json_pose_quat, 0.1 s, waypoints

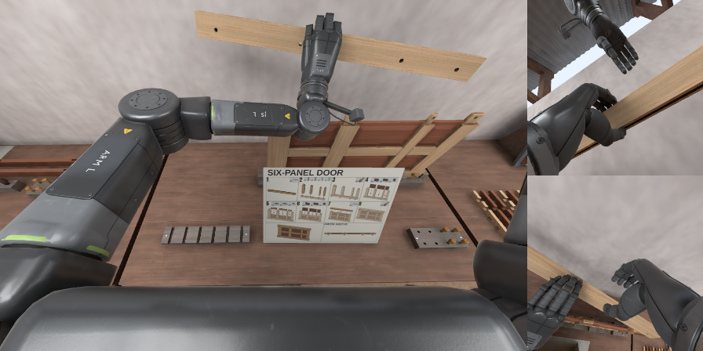R 564 -227 619, 1 6 -100, 99 -17 0, 48, tips 15 15 125, 21 78 125, 4 79 125, -12 79 121, -27 81 109. L 580 -154 510, 98 -16 -12, -11 8 -99, 42, tips 14 -17 124, 21 -74 125, 4 -75 126, -12 -76 122, -27 -71 109. Base. Head 0 55. Camera 64 -1 679, 57 0 -82, 0 -100 0
{"right": {"position": [0.564, -0.227, 0.619], "rotation": [0.020, -0.765, -0.644, -0.026], "gripper": 0.048, "thumb": [0.015, 0.015, 0.125], "index": [0.021, 0.078, 0.125], "middle": [0.004, 0.079, 0.125], "ring": [-0.012, 0.079, 0.121], "little": [-0.027, 0.081, 0.109]}, "left": {"position": [0.580, -0.154, 0.510], "rotation": [0.446, -0.468, 0.584, -0.491], "gripper": 0.042, "thumb": [0.014, -0.017, 0.124], "index": [0.021, -0.074, 0.125], "middle": [0.004, -0.075, 0.126], "ring": [-0.012, -0.076, 0.122], "little": [-0.027, -0.071, 0.109]}, "base": [0.000, 0.000, 0.000], "head": [-0.001, 0.958]}

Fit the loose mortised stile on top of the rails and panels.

{"right": {"position": [0.564, -0.227, 0.618], "rotation": [0.021, -0.764, -0.644, -0.026]}, "left": {"position": [0.571, -0.174, 0.533], "rotation": [0.454, -0.459, 0.576, -0.502], "gripper": 0.027, "thumb": [0.018, -0.059, 0.110], "index": [0.020, -0.052, 0.119], "middle": [0.004, -0.061, 0.121], "ring": [-0.012, -0.068, 0.120], "little": [-0.028, -0.070, 0.109]}, "base": [0.000, 0.001, 0.001], "head": [0.000, 0.949]}
